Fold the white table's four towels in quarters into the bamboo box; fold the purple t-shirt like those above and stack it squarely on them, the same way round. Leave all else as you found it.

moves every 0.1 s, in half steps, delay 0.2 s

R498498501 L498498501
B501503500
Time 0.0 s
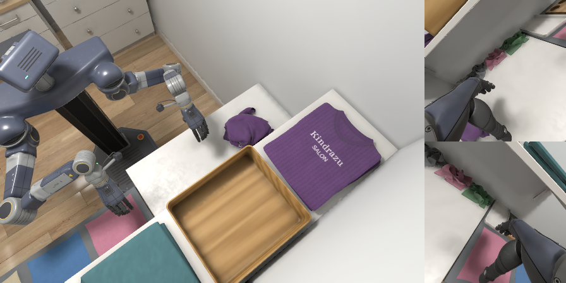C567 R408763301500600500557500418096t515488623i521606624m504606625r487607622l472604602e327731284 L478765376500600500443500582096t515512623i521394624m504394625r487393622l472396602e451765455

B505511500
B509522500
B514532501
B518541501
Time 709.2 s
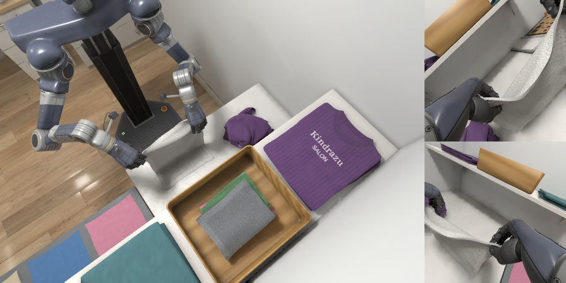C567 R428747339531594514575485436000t516543623i521556625m504555624r488551622l472553609e327746359 L480762376505599485465515593000t517458623i522442626m504446625r488451622l472449609e473767466

R479536534502498509500e485514521 L479538534510502502500
R479538534502498509500e484514523 L480538532509502504500
R479538534504500509500e486518523 L478538532507502504500
R479536534504500507500e488520526 L478538532508500502500
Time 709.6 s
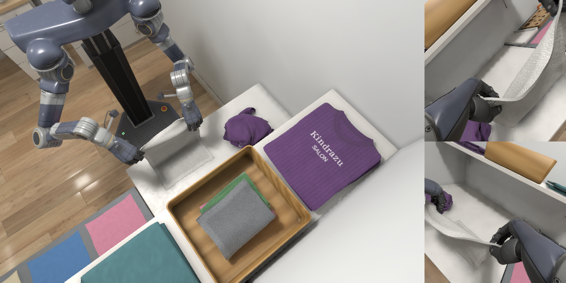C567 R422757348524596516577492436000t516543623i521556625m504555624r488551622l472553609e323752366 L474772384503600493467508594000t517459623i522442626m504446625r488451622l472449609e461773473

R480532530502498507500e488518526 L480534530508500502500
R484528525502498507500e491514520 L483528527506502501500
R489520518e493508513 L487520518504502501500
R493512513501500502500e496504507 L491512510504502501500
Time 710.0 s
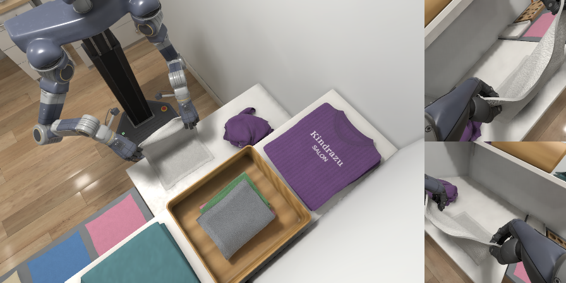C567 R418765354518596519577498437000t516543623i521556625m504555624r488551622l472553609e320756371 L470780391500600498467502594000t517459623i522442626m504446625r488451622l472449609e450777478

R497506505501500502500 L499506506502500500500
hold
R500498502
hold
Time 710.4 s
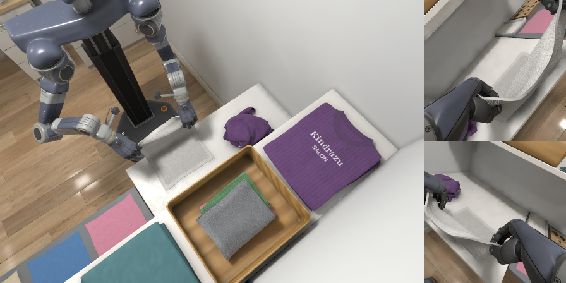C567 R416768356516597520577500437000t516543623i521556625m504554624r488551622l472553609e319756372 L468783392500600500468500595000t517459623i522442626m504446625r488451622l472449609e448777479

hold
hold
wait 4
R502502499 L502500500502500500500
R506506493501500502500 L505502497504500501500
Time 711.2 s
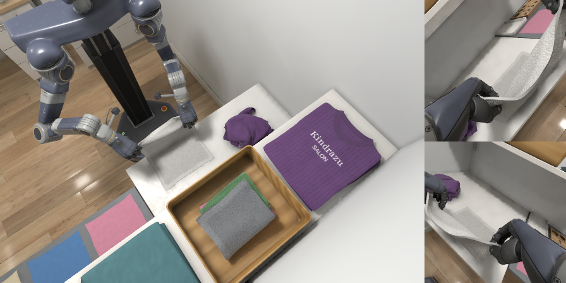C567 R416767356516597520577500437000t516543623i521556625m504554624r488551622l472553609e319756372 L468783392500600500468500595000t517459623i522442626m504446625r488451622l472449609e448777479

R514512487503500505500 L508506492508500502500
R519516480504502507500 L511510488511500505500
R525522475506502510500 L516512483513498505500
R528526472506502510500 L519514482515498506500
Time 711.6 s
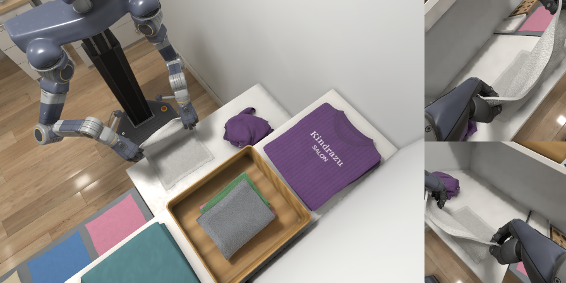C567 R419770353513597522577504436000t516543623i521556625m504554624r488551622l472553609e322755369 L470784391498600506468494594000t517459623i522442626m504446625r488451622l472449609e455775476

R526528471506502510500 L519516482515500506500
R526528471508502510500 L517516481516500504500
R525528473508502510500 L517516481516498504500
R525528473506502510500 L519518482515498506500e541474469
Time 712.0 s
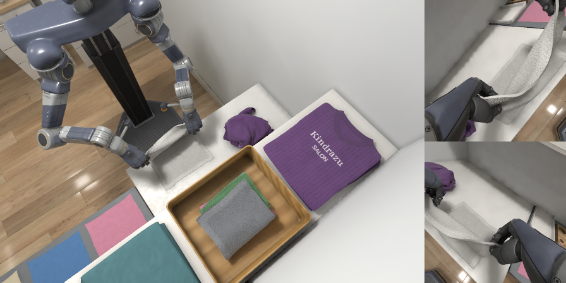C567 R425776347505596528575514436000t516543623i521556625m504554624r488551622l472553609e330752363 L474788387494598518468481593000t517459624i522443626m504446625r488451622l472449609e466771469

R525530473506502510500 L519520482515498506500
R525530473506502510500 L517520481513498505500
R525532475506504510500e536484480 L517520481513498505500
R523532475506504510500i499488496e535482482 L519522482514498503500
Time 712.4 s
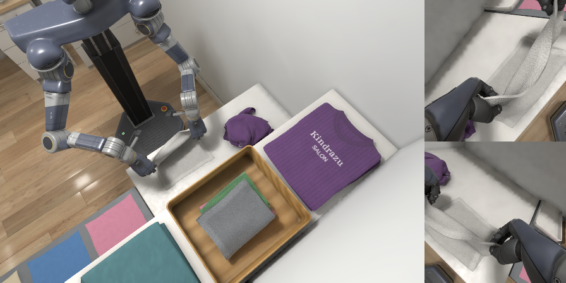C567 R430783341499595532573523436000t516543623i521556625m504554624r488551622l472553609e336750359 L478792383489595528467470590000t517459624i522443626m504446625r488451622l472449609e472767464

R523534475506504510500e539486485 L518524484512498503500
R523534475506504508500 L516524483511498505500
R522534477506504510500 L516524483513498505500
R520534476506504510500t501517493 L516524483513498505500
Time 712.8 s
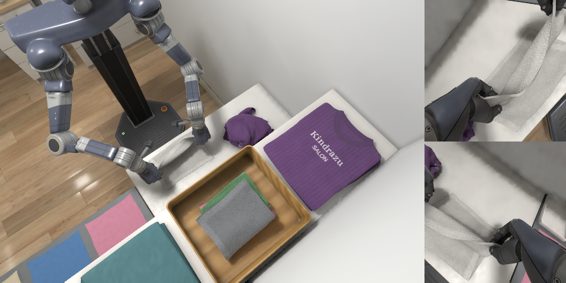C567 R435790335493592537569532435000t516543623i521556626m504554624r488551622l472553609e344746355 L482797379485592537467460586000t517459624i522443626m504446625r488451622l472449609e476763458

R520536478506504510500l500499500 L516526483512498503500
R518538478506504510500m500496499 L514524485512498503500
R518538478506504510500i499488495r500499500 L512522486513498505500
R515538479506506510500 L512522486513498505500
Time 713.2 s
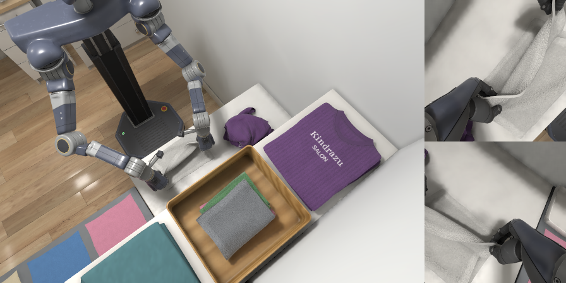C567 R440798330486589543565541435000t516543623i521556626m504554624r488551622l472553609e354744354 L486803375481587546467450580000t517459624i522443626m504446625r488451622l472449609e479758450

R513536482504506509500m500496498 L511520488511500505500
R512530484502504507500 L508516492509500504500
R507520489501504504500 L503510495508498502500
R503510497501502502500 L502506499
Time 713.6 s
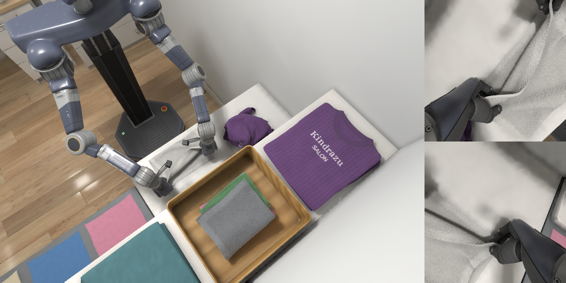C567 R444808325481586548559549435000t516543623i521556625m504554624r488550622l472552609e368741354 L488808372477580555470440574000t517459624i522443626m504446625r488451622l472449609e479752441

R500504500
L500498502500500500500
L498498501
hold
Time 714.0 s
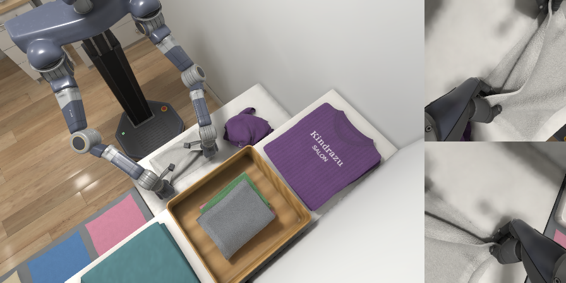C567 R444809324481585548557550435000t516543623i521556625m504554624r488550622l472552609e371740355 L489809372476579556469439573000t517459624i522443626m504446625r488451622l472449609e479751439

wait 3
Rt501515494i499489496m500497499
R500498500t500507498i499494498m500500499r500504500l500503500
Rt499497500i499500499m500503500r500507500l499506500
Rt499493501i500501500m500504501r500507500l500507500
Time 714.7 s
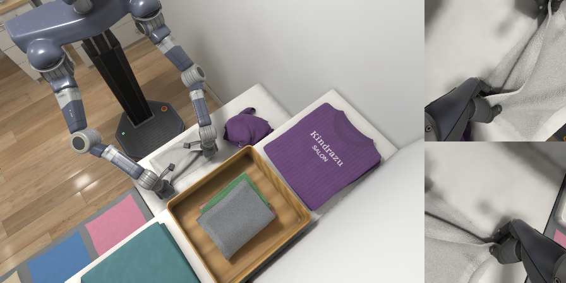C567 R444809324481585548557550435000t516543623i522556626m504554624r488550622l472552609e371740355 L489809372476579556469439573000t517459624i522443626m504446625r488451622l472449609e479751439

Rt499492501r500505500
Ri500501500l501503500
Rt500495500i500504500m500504500r500504500l501505500
R500496502t500497500l500504500
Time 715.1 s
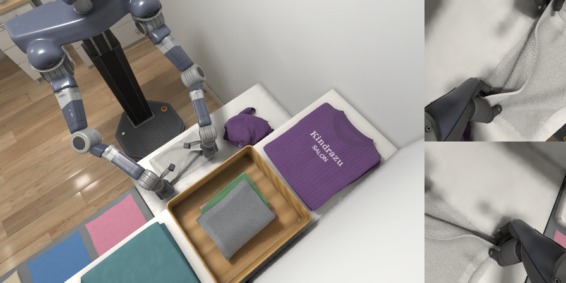C567 R445809324481585548557550435007t515535624i521557626m504558625r488558622l472560609e371740355 L489809372476579556469439573000t517459624i522443626m504446625r488451622l472449609e479751439

R500496500t500495500i500506500m500506500r500506500l500506500
R500496500
R500496500t500494500i500506500m500506500r500506500l500506500
R500496498
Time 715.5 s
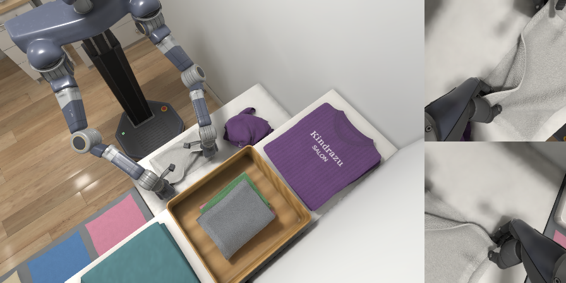C567 R445809324481585548557550435018t515530624i521563625m504564625r488564622l473566609e372740355 L489809372476579556469439573000t517459624i522443626m504446625r488451622l472449609e479751439

R500496498t500494500i500506500m500506500r500506500l500506500
R500494498l500504500
R500494498t500494500i500505500m500505500r500506500l500505500
R500494498
